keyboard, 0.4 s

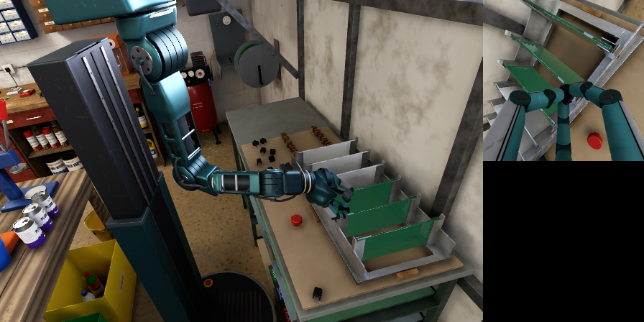R 207 600 588, 59 80 12, -79 60 -15, 12, tips 0 -8 148, 16 9 152, -15 9 152. Base. Camera 766, -8 57 82, 99 14 0

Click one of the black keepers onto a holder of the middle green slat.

> d1 f4 k1 q1 x12
